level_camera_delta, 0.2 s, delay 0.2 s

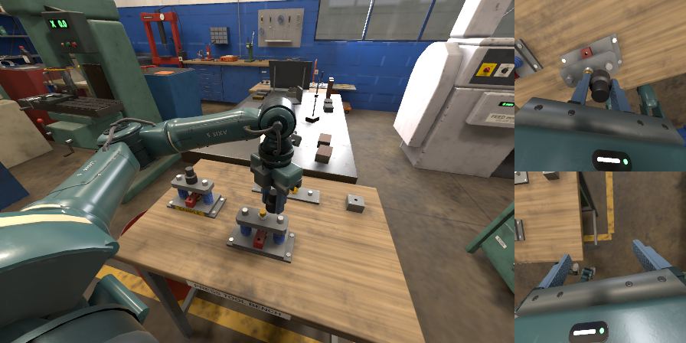R 437 247 106, 6 90 43, 99 0 -14, 110. L 38 328 336, 0 100 1, 64 0 -76, 36. Base. Camera 490, 0 57 82, 100 0 0

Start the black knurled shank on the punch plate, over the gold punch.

R500500500 L476512512500500501490 B500500500
